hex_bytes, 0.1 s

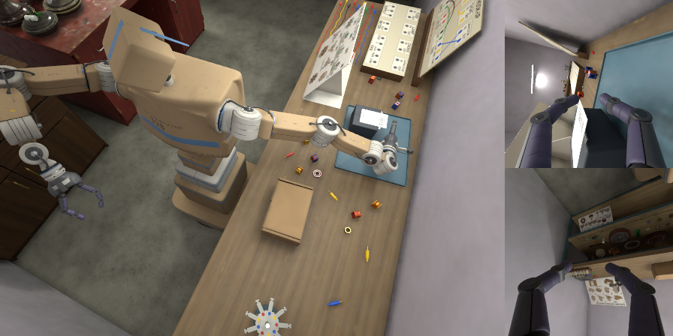R -570 804 240, 40 75 -52, 79 0 61, 51, tips 0 -34 146, 0 33 146. L 581 905 621, 45 23 86, 13 94 -32, 30, tips 0 24 146, 0 -23 146. Base. Camera 1785, -2 90 44, 100 3 0

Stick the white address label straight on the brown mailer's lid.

8008008008008008009788008008008008008007CA7F080580F7CB7F3D6C800800800800800800800800800
